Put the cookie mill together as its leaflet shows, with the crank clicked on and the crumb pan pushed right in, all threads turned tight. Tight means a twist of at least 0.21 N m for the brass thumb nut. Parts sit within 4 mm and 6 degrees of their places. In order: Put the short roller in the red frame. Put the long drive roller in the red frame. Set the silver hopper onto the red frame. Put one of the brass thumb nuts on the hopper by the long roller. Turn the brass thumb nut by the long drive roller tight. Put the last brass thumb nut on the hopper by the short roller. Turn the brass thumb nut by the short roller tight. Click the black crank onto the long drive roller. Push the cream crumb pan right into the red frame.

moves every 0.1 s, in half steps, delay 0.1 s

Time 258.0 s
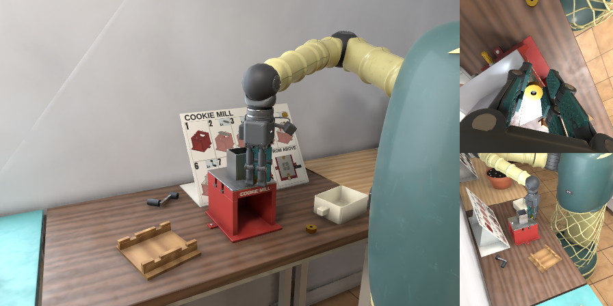C517 R518577448500600501454501411026e593502540

R491500489499598502500
R489500491499598502500e488486492
R488500492497598500500e490488494
R487498494497600500500e491484492
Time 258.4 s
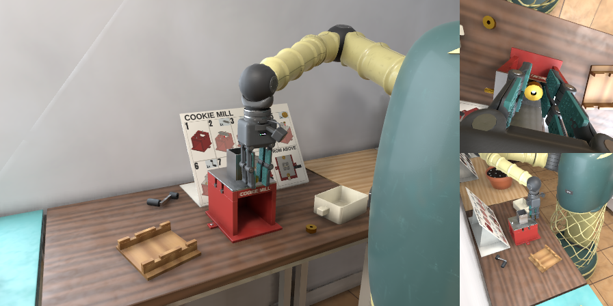C517 R516577446500600501406501467026e590497538

R487500497499602502500e492486493
R487500499499604502500e495484493
R487500502499604502500e498482493
R489500504499600502500e501482493
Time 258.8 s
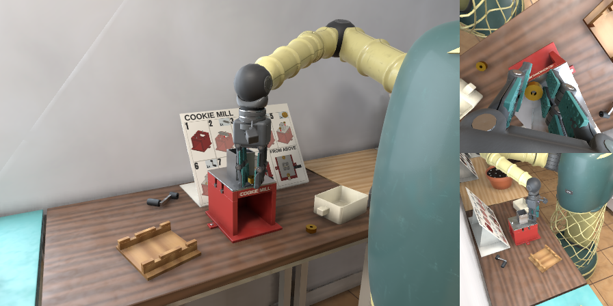C517 R513577446501600501415500553026e588492536

R492500503499582502500e502484494
R493498502499558502500e501490496
R496498499500530500500
R497498497500510500500
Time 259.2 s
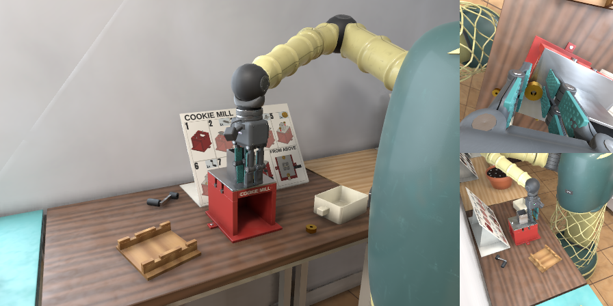C517 R512577447501600500446500584026e588490536

hold
hold
R498498496499500502510
R498498496499500502505
hold
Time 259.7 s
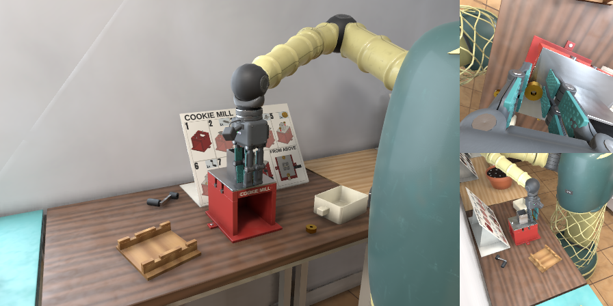C517 R512577447500600500448500585034e588490535

hold
R502500501500486500500
R504500498502458501500
R507500492502432501500e499516504
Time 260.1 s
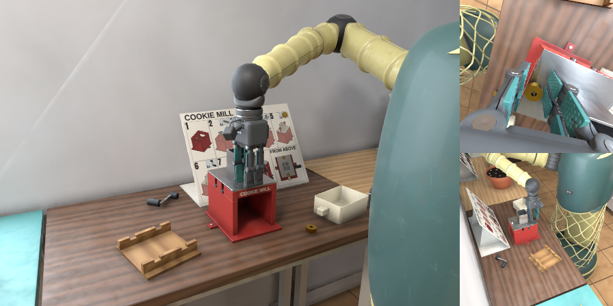C517 R512577447500600500444500583031e588490536

R509500492501412498500e499520507
R511500494501400498500e501520508
R512500495500396500500e505516507
R513500498500396500500e508518507
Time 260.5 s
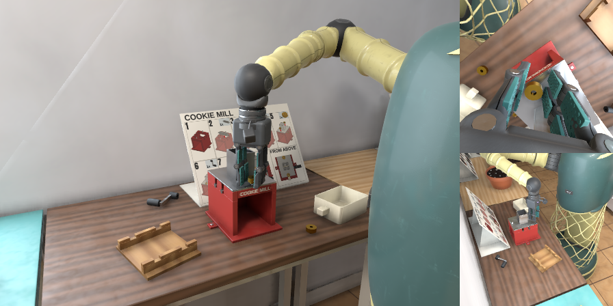C517 R514577446500600501406500533031e588494537

R510500501500400500500e509520508
R509500502501402498500e508518509
R510500504501402498500e509518508
R510500506500402500500e515518508
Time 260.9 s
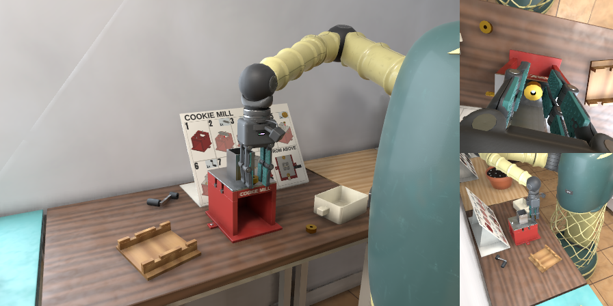C517 R516577446500600500410500457031e590498539

R509500508500402500500e515516508
R508500509502400501500e513516506
R502500510502400501500e512520508
R501500511501402498500e509520508
